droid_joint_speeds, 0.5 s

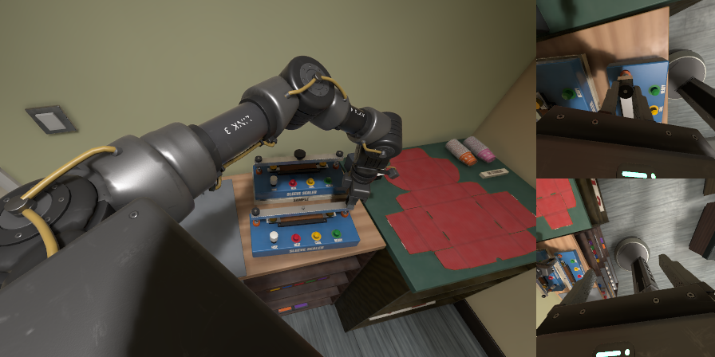R joints 154 42 -119 129 -75 45 -152, 371 -291 1365, 0 0 -100, -61 -79 0, 110. L joints 91 4 -127 62 -56 17 -90, 622 127 977, 1 0 -100, -90 -44 -1, 24. Torso joints 900. Head 40 49. Camera 112 49 1593, 51 42 -75, 64 -77 0

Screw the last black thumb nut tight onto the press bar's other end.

[0.00, 0.00, 0.00, -0.01, 0.00, 0.00, -0.01, 0.00, 0.05, -0.04, -0.15, 0.01, 0.12, 0.10, -1.62, 0.84, -0.001, 0.00, 0.00]
